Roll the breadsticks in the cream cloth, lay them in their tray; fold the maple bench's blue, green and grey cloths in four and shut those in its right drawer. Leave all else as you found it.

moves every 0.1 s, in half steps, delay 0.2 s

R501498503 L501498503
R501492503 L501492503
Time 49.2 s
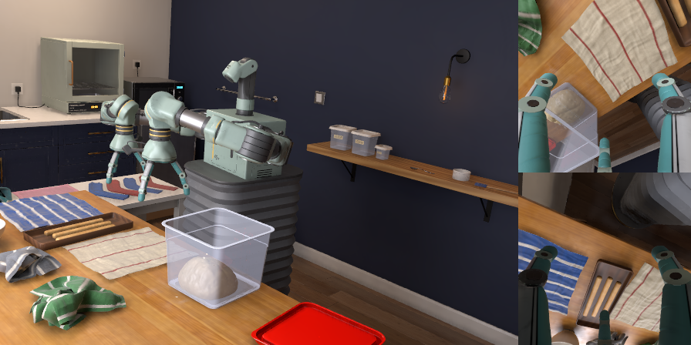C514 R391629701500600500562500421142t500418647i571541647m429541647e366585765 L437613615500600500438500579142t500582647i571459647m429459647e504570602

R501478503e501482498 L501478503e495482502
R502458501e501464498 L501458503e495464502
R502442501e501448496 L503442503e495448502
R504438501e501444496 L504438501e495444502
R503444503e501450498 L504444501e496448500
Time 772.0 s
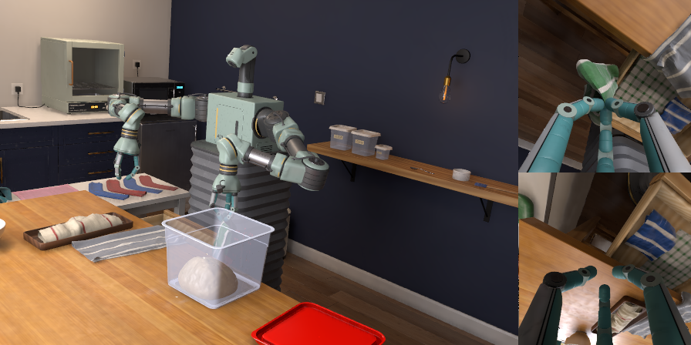C514 R380642742489599487571499429026t500478647i519511646m482510646e359584814 L483651667500600490404497471001t500509645i507494644m492498643e550605660

L443552563481500484500
L442550565480500481500
L443550563480498481500e357520508
L445550562478498480500e348506515
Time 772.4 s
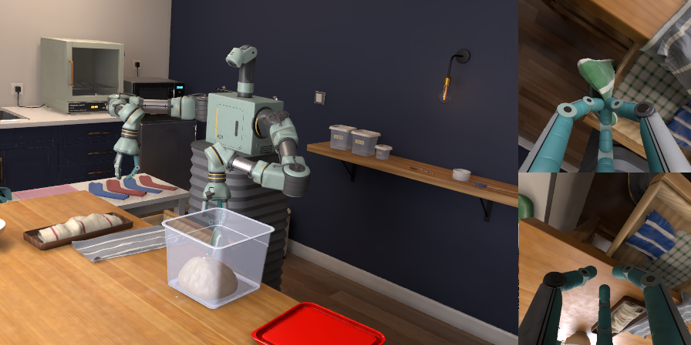C514 R380642742489599487571499429026t500478647i519511646m482510646e359584814 L475661675509598481404503471001t500509645i507494644m492498643e531609659

L445550562476498480500e345498522
L450546555478500480500e355492529
L457538548481500484500
L471526534487500489500
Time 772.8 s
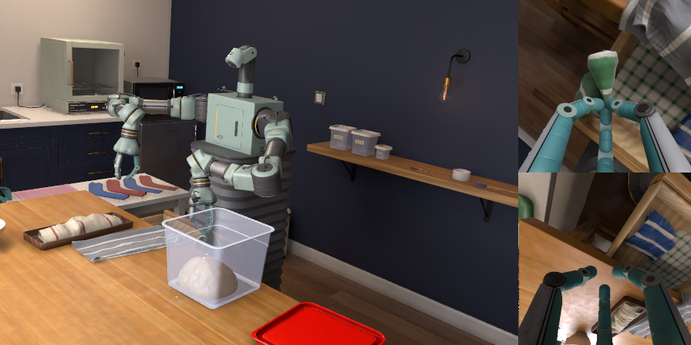C514 R380642742489599487571499429026t500478647i519511646m482510646e359584814 L466669685520593470405511469001t500509645i507494644m492498643e507609661

L486514520
hold
hold
L502498501500500500500
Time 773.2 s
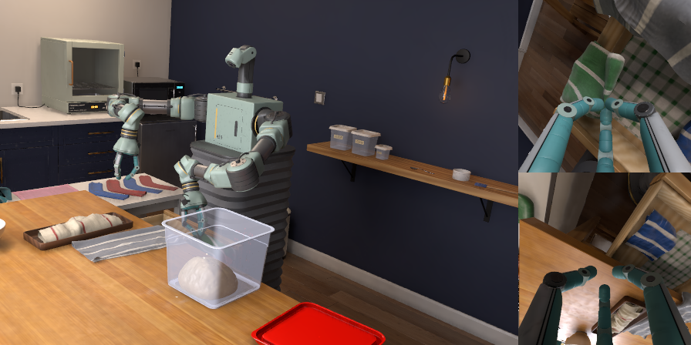C514 R380642742489599487571499429026t500478647i519511646m482510646e359584814 L461674689527589463406515468001t500509645i507494644m492498643e496609664

hold
hold
hold
hold
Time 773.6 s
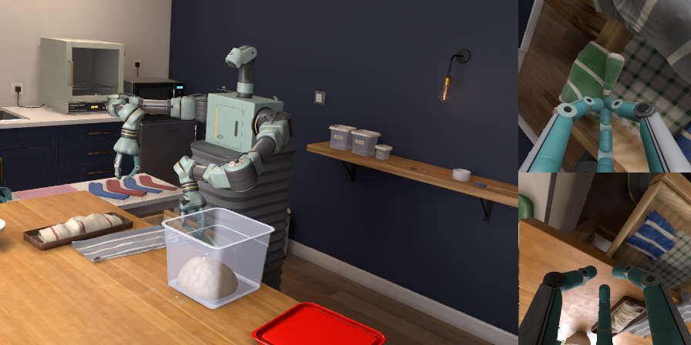C514 R380642742489599487571499429026t500478647i519511646m482510646e359584814 L461674689527589463406515468001t500509645i507494644m492498643e496609664

hold
hold
hold
hold
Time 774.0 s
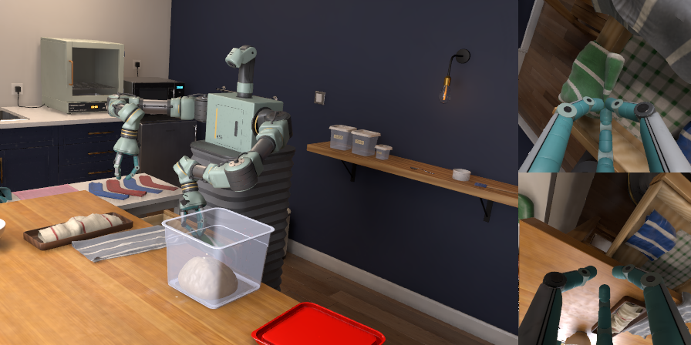C514 R380642742489599487571499429026t500478647i519511646m482510646e359584814 L461674689527589463406515468001t500509645i507494644m492498643e496609664

L496504511499500497500
L487512523498498495500e457494517
L477520536495498491500
L470526544493498491500
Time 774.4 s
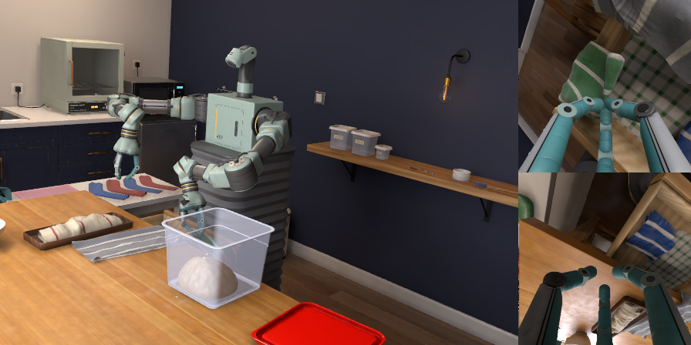C514 R380642742489599487571499429026t500478647i519511646m482510646e359584814 L461674690527589463406516468001t500509645i507494644m492498643e494609665

L467528549494498489500
L467528549496498490500
L468526548497498490500
L469524546497498490500
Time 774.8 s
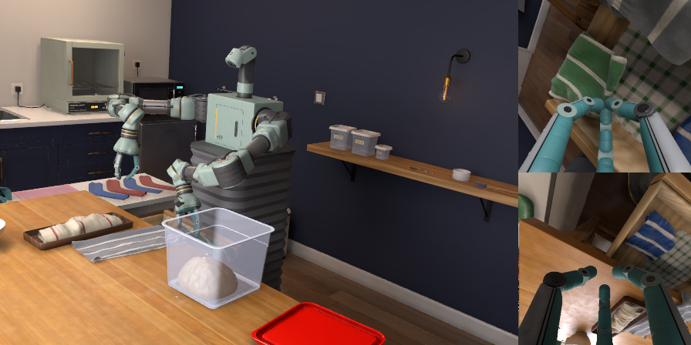C514 R380642742489599487571499429026t500478647i519511646m482510646e359584814 L456679697533586461408520466001t500509645i507494644m492498643e481609672

L470522544498498493500
L472520543498498493500
L474518537
L479516531498500495500
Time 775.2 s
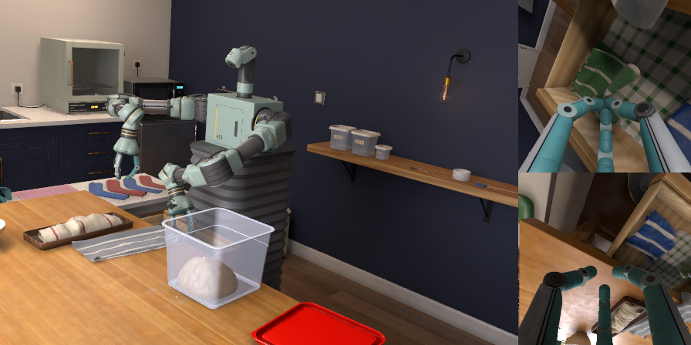C514 R380642742489599487571499429026t500478647i519511646m482510646e359584814 L450683704538583460410524465001t500509645i507494644m492498643e472612679

L483516521
L486516514497500497500
L488516508
L488516502499500497500
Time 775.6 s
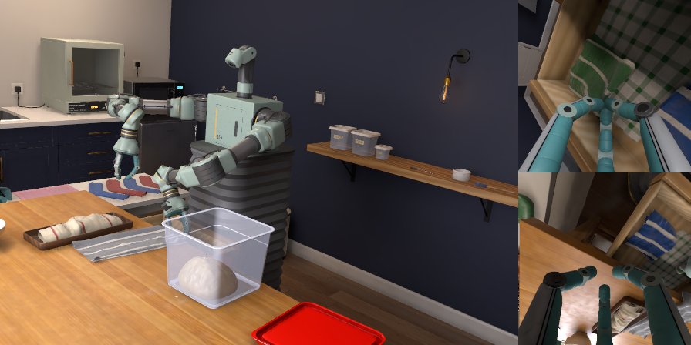C514 R380642742489599487571499429026t500478647i519511646m482510646e359584814 L447686708541582459410527464001t500509645i507494644m492498643e468614685

L488516497498500499500e500526515
L488516493
L487518490
L485520488499502504500
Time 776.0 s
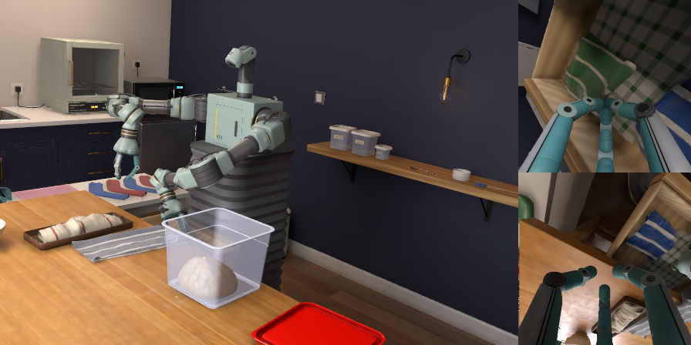C514 R380642742489599487571499429026t500478647i519511646m482510646e359584814 L444689709542581458411528464001t500509645i507494644m492498643e467617687

L484520485
L486520486497502503500
L488518487497502503500
L491516490
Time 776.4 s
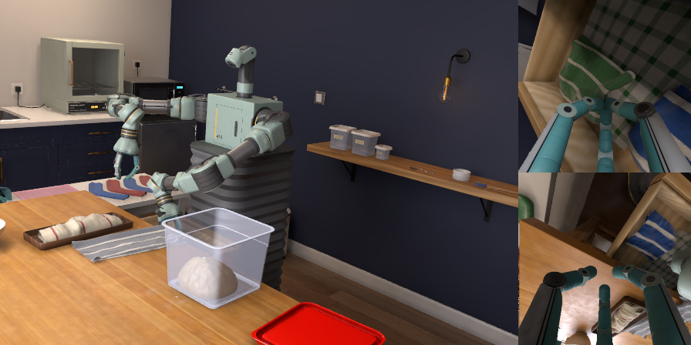C514 R380642742489599487571499429026t500478647i519511646m482510646e359584814 L441692707541581458410526464001t500509645i507494644m492498643e468621689

hold
L499504497499500502500
hold
hold
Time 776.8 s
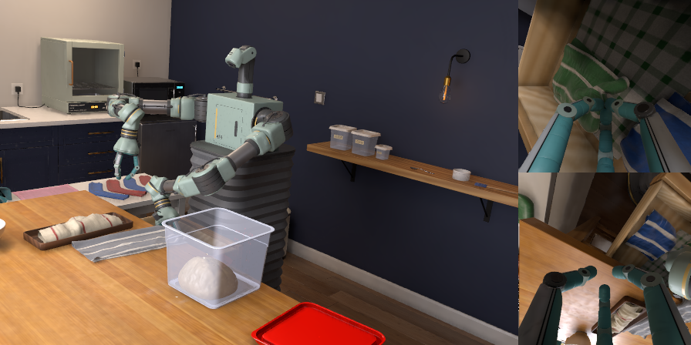C514 R380642742489599487571499429026t500478647i519511646m482510646e359584814 L440695705540581456410525465001t500509645i507494644m492498643e468623690

hold
hold
hold
L503498499
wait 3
L506498502
L506498507
L508498512502500501500
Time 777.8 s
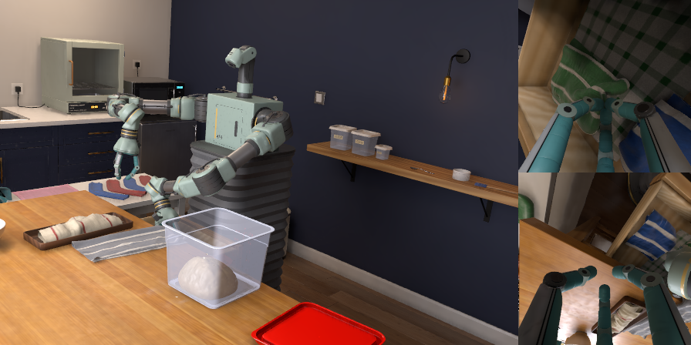C514 R380642742489599487571499429026t500478647i519511646m482510646e359584814 L440695705539581456410525464001t500509645i507494644m492498643e468623690

L509498514
L509498514501500503500
L508498512501500503500
hold
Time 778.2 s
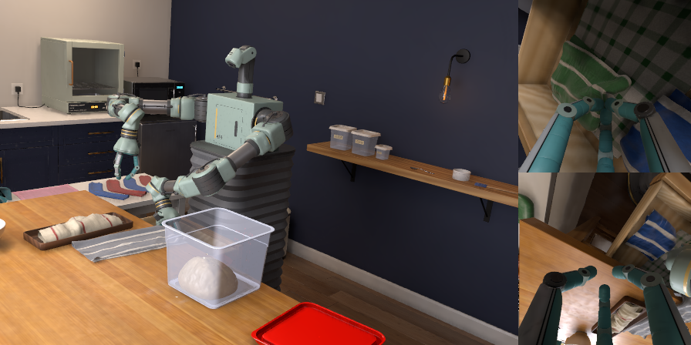C514 R380642742489599487571499429026t500478647i519511646m482510646e359584814 L441696707539581457410525465001t500509645i507494644m492498643e468623690

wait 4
L502496501
Lt500492496i490507494m510503495
L502494501t500497499i496504498m505500499
Lt500505501i504499501m497496502
Lt500507502i507498502m494494503
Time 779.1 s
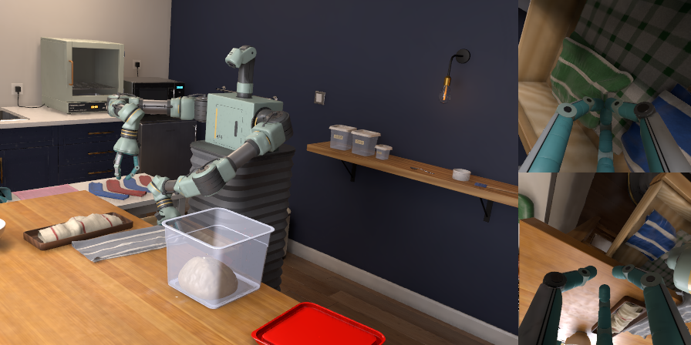C514 R380642742489599487571499429026t500478647i519511646m482510646e359584814 L441695708538582457410524465001t500509645i507494644m492498643e468623690

Lt500507502i507497502m494493503
Lt500503501i504498501m496497502
L502496501t500503500i504498500m496498500
Lm497499500
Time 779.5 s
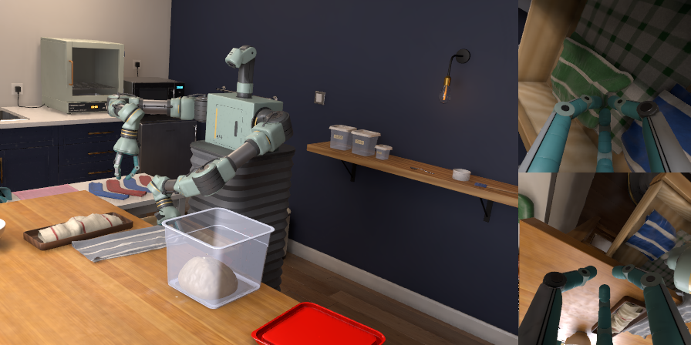C514 R380642742489599487571499429026t500478647i519511646m482510646e359584814 L441695708538582457410524465015t500516647i513492646m487492646e468623690

Lt500502500i502499500m498499500
hold
L504496501t500503500i503499500m498498500
hold
Lm498499500
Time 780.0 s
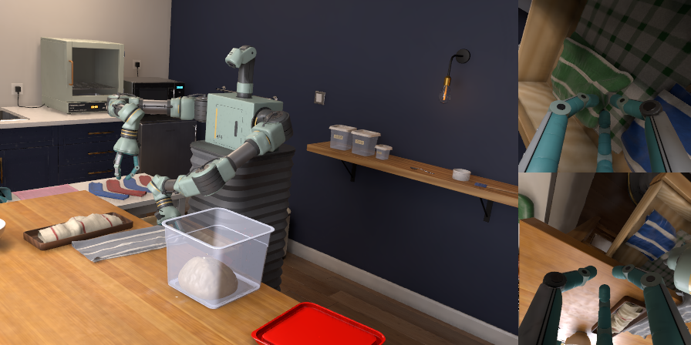C514 R380642742489599487571499429026t500478647i519511646m482510646e359584814 L441695708538582457410524465021t500519647i516491646m484491646e468623690

L502496501
L502494501502500501500
L499488504503500503500
L498484506505500504500t500501500i500499500
L494480509506500507500
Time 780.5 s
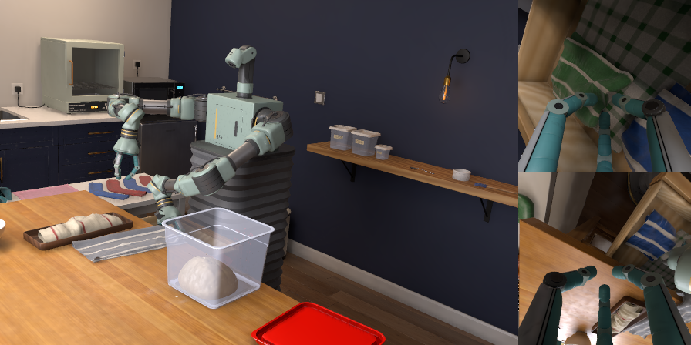C514 R380642742489599487571499429026t500478647i519511646m482510646e359584814 L441695708538582457410524465026t500521646i518490646m482490646e468623689

L494480509507500505500
L494480509506500507500
L498476506508500507500
L503468499509500510500
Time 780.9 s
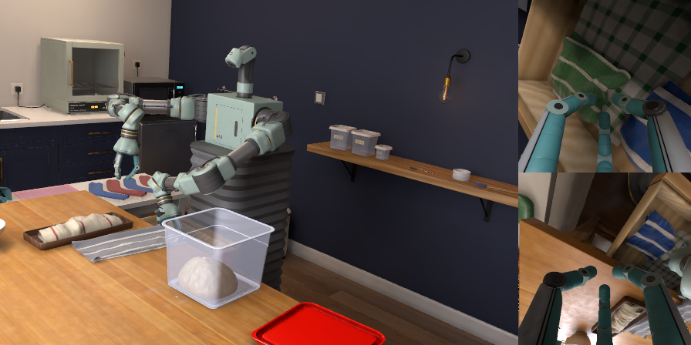C514 R380642742489599487571499429026t500478647i519511646m482510646e359584814 L439692709536584460409522466026t500522646i518489646m482490646e468621688

L505462493511500511500
L509460488513500511500e534490462
L509460488515500512500
L511458487515500512500
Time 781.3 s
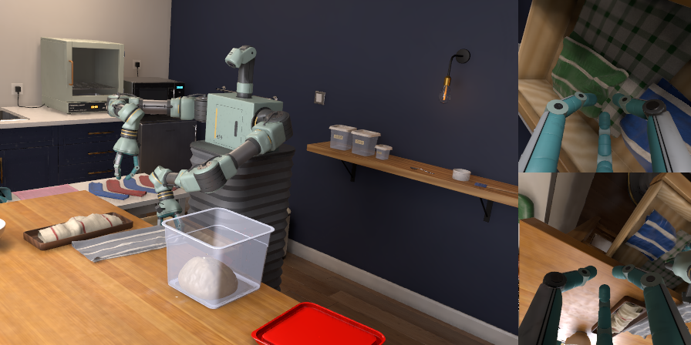C514 R380642742489599487571499429026t500478647i519511646m482510646e359584814 L439687709531588464408519467027t500522646i518489646m482490646e471618683

L508464490511500511500
L507476494
hold
hold
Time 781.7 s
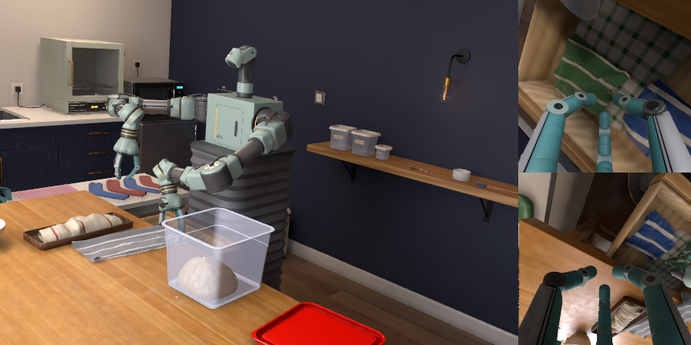C514 R380642742489599487571499429026t500478647i519511646m482510646e359584814 L440682708525592471407515468027t500522646i518489646m482490646e477616678

hold
L506478491502494507500t500501500i501500500m499499500
L509456482504486512500
L513430473507478520500
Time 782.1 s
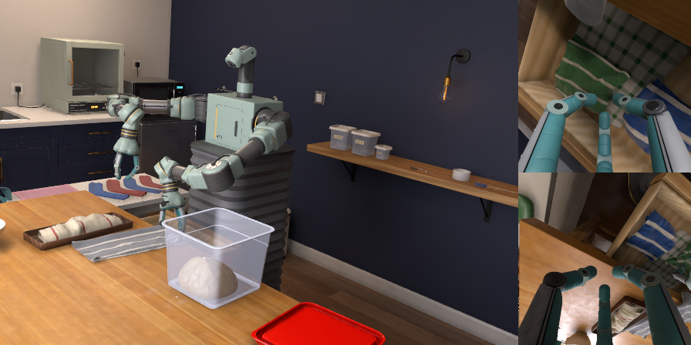C514 R380642742489599487571499429026t500478647i519511646m482510646e359584814 L440681707524593471407514468027t500522646i519489646m482490646e477616677

L515416467509470525500i501499500m499499500
L515412463509466527500
L514418460507464524500e560456451
L509432461507466520500
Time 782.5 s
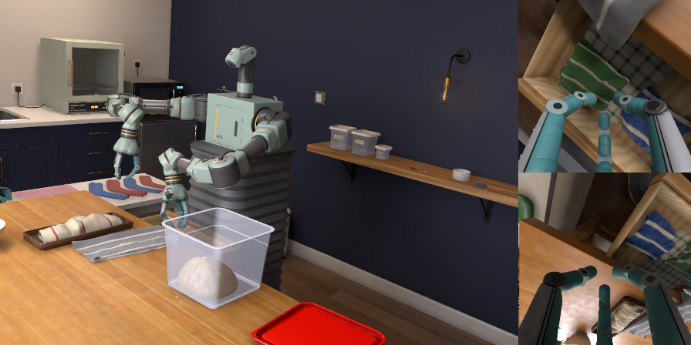C514 R380642742489599487571499429026t500478647i519511646m482510646e359584814 L442669702516596478411504455029t500523646i520489646m481488647e485607669

L505444461506466517500
L499452459505466515500
L495456457503466514500t500501500m499500500
L492460456503466514500
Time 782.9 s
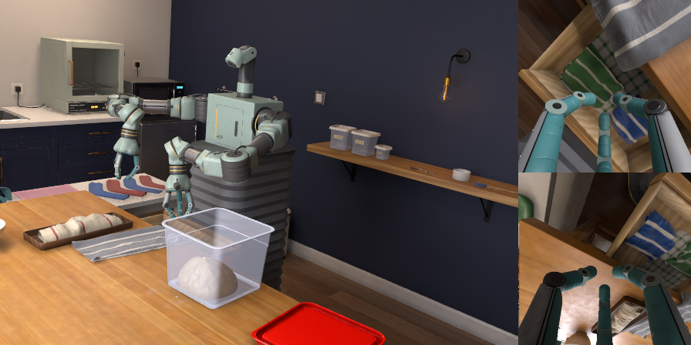C514 R380642742489599487571499429026t500478647i519511646m482510646e359584814 L442659696509598483421497439030t500523646i520488646m480488647e493602664

L491460453504464512500
L489464452504464512500
L485466451504464512500t500501500i501500500
L483470450504466510500
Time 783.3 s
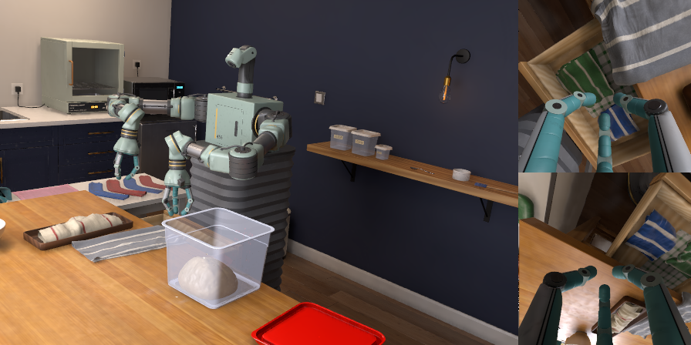C514 R380642742489599487571499429026t500478647i519511646m482510646e359584814 L441653689505599487435493424031t500523646i520488646m480488647e498598661

L479472449503466510500
L479476449503464510500
L478480448503464510500m499500500
L476484447503464508500
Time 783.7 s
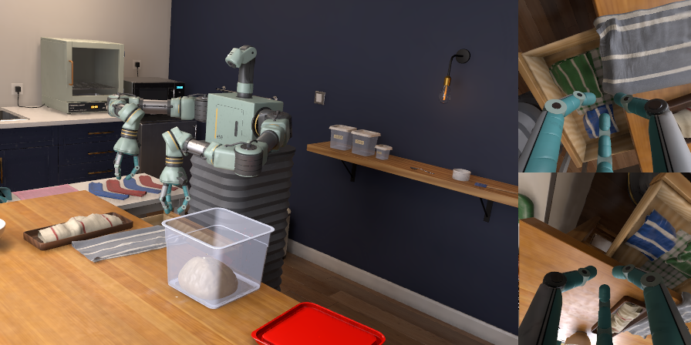C514 R380642742489599487571499429026t500478647i519511646m482510646e359584814 L437649681502599489451491413032t500524646i521488646m480488647e501595659

L474488447503464508500
L472494446503464508500
L469498443503462508500e487512506
L464502438504458506500e479514509
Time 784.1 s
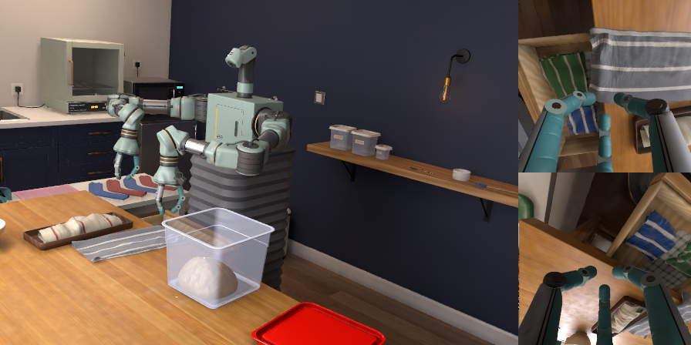C514 R380642742489599487571499429026t500478647i519511646m482510646e359584814 L433648672499600491471492405032t500524646i521488646m479488647e501594659

L461504435507456505500
L457508434507454505500
L456510433507456505500
L456514433506460502500
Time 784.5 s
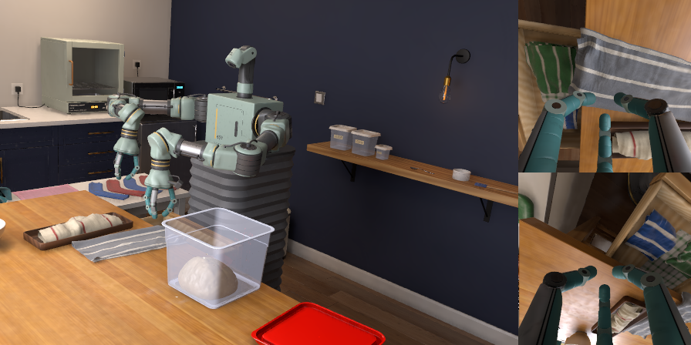C514 R380642742489599487571499429026t500478647i519511646m482510646e359584814 L427648661498600495494494400032t500524646i521488646m479488647e498595660

L455516435506464502500
L456520442504472500500
L460526450503480499500
L464542460503488497500
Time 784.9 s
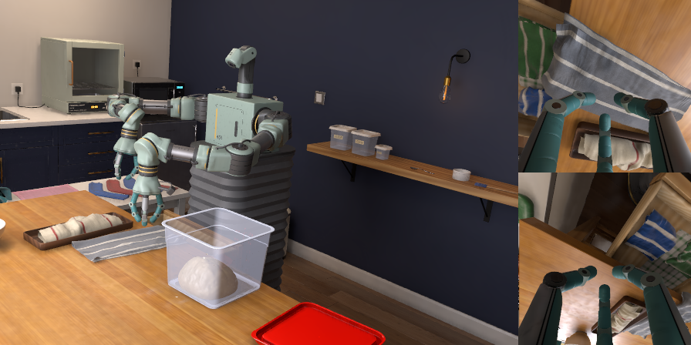C514 R380642742489599487571499429026t500478647i519511646m482510646e359584814 L419651650498600498515498401032t500524646i521488646m479488647e490596663

L471556469
L482548480
L493528491500500500500
hold
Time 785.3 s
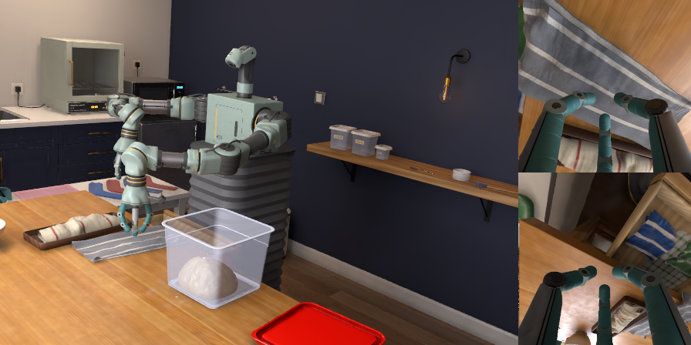C514 R380642742489599487571499429026t500478647i519511646m482510646e359584814 L414659644500600500520500402032t500524646i521488646m479488647e481599669

hold
hold
hold
hold
hold
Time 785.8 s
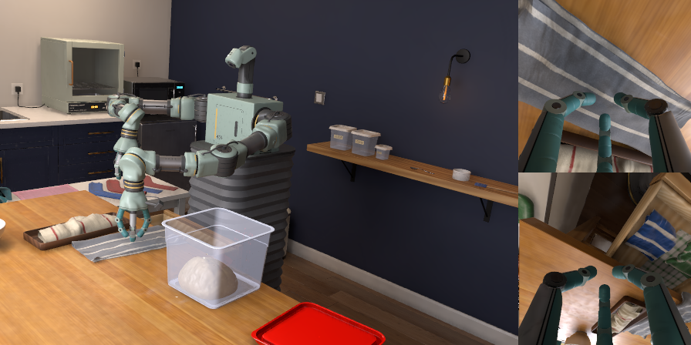C514 R380642742489599487571499429026t500478647i519511646m482510646e359584814 L413661644500600500520500402032t500524646i521488646m479488647e480600670

L505496504
hold
hold
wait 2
L504502501
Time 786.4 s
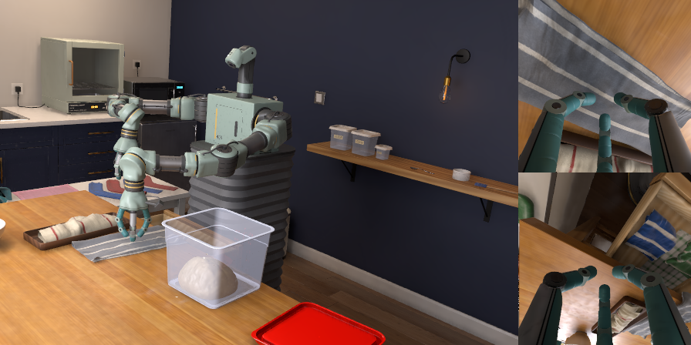C514 R380642742489599487571499429026t500478647i519511646m482510646e359584814 L413661644500600500520500402032t500524646i521488646m479488647e480600670

L504508501
L504514501
L503516503
L505514504
L505512504
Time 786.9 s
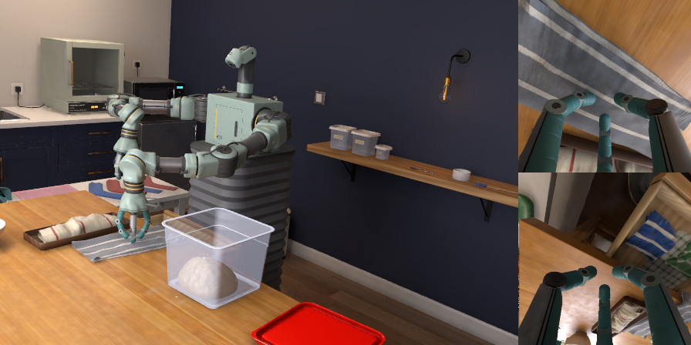C514 R380642742489599487571499429026t500478647i519511646m482510646e359584814 L413663644500600500520500402032t500524646i521488646m479488647e480601670

hold
L504502501
hold
Lm500499500
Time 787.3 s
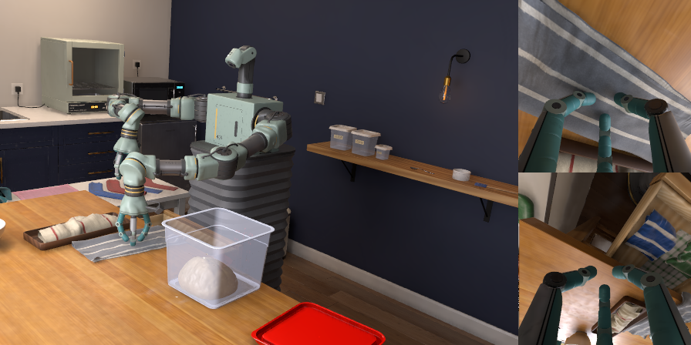C514 R380642742489599487571499429026t500478647i519511646m482510646e359584814 L414665644500600500520500402032t500524646i521488646m479488646e480602670

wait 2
Lt500498499i497502499m503502499
Lt500493497i491505496m509505496
Lt500488495i486508493m515508493
Li487507494m513507494
Lt500493498i491505496m509505496
Lt500508505i510494506m490494506
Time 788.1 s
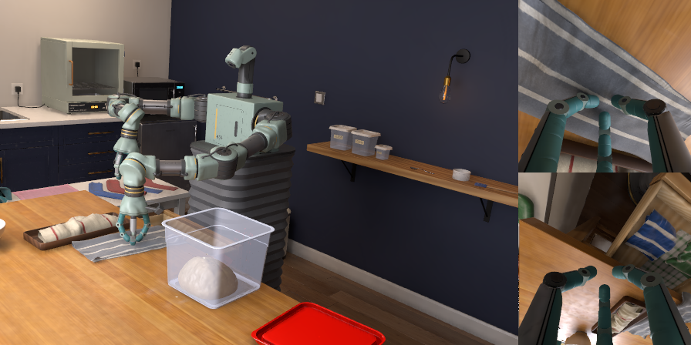C514 R380642742489599487571499429026t500478647i519511646m482510646e359584814 L414665644500600500520500402010t500515643i511494641m490494642e480602670

Lt500508505i511493507m489494507
hold
Lt500500501i500500501m500500501
Lt500496498i494504497m506504497
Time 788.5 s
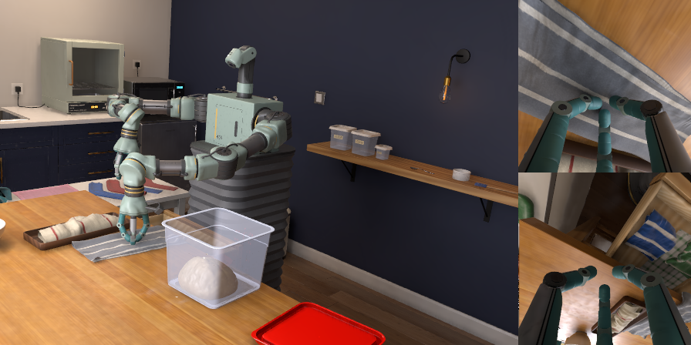C514 R380642742489599487571499429026t500478647i519511646m482510646e359584814 L413665644500600500520500402020t500518646i516491646m485491646e480602670

Lt500493497i490506496m509505496
Lt500495498i494503497m506503497
Lt500495498i494504497m506504497
Lt500504503i506496504m494496504
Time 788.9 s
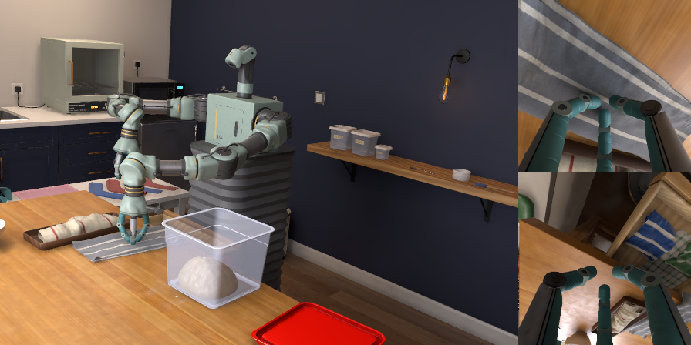C514 R380642742489599487571499429026t500478647i519511646m482510646e359584814 L414665644500600500520500402008t500514644i510495643m490495643e480602670

Lt500505502i505497503m495497503
Lt500500501i499500500m501500500
Lt500500501i500500501m500500501
Lt500496499i495503498m505503498
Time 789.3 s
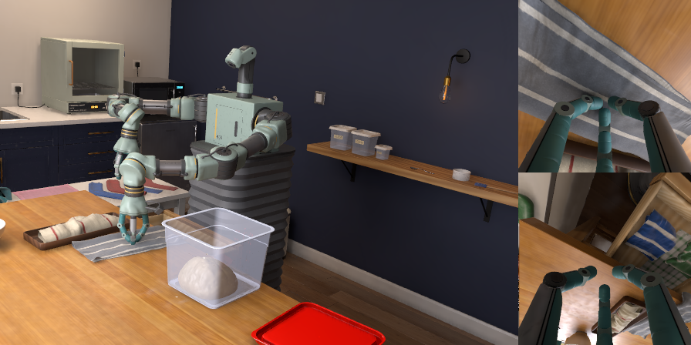C514 R380642742489599487571499429026t500478647i519511646m482510646e359584814 L413665644500600500520500402013t500516645i512493645m488493645e480602670

Lt500491496i490506494m510506494
Lt500490495i488507493m512507493
Lt500492496i490506494m510506494
Lt500504503i506496504m494496504
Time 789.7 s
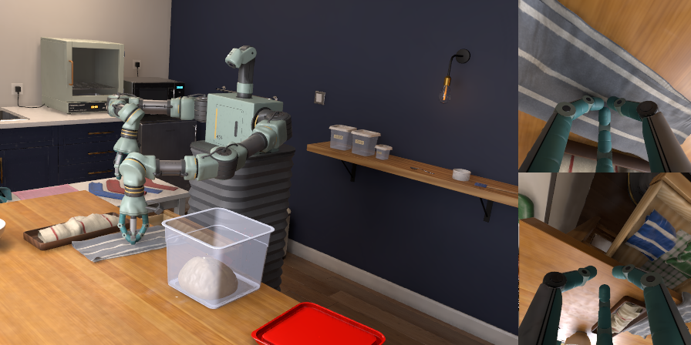C514 R380642742489599487571499429026t500478647i519511646m482510646e359584814 L414665644500600500520500402000t500509644i506497643m494497643e480602670

Lt500503502i502498502m498498502
Lt500502502i504497503m496497503
Lt500499499i498501499m502501499
Lt500501502i502499502m498499502
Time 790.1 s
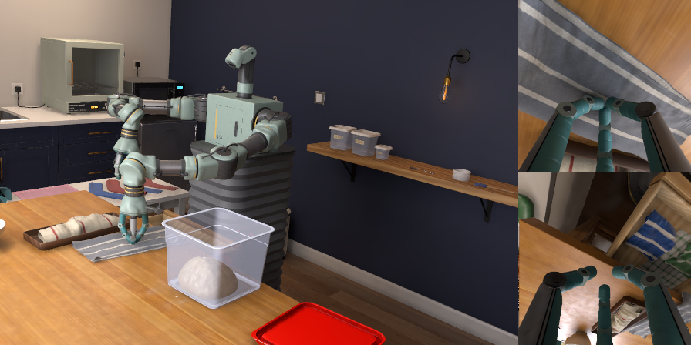C514 R380642742489599487571499429026t500478647i519511646m482510646e359584814 L414665644500600500520500402004t500511645i509495645m492495645e480602670

Lt500498499i496502498m504502498
Lt500493497i491505495m509505495
Lt500488494i485508491m515508491
Lt500490495i488507492m512507492
Lt500501502i502499503m498499503
Lt500500502i500499503m500499503
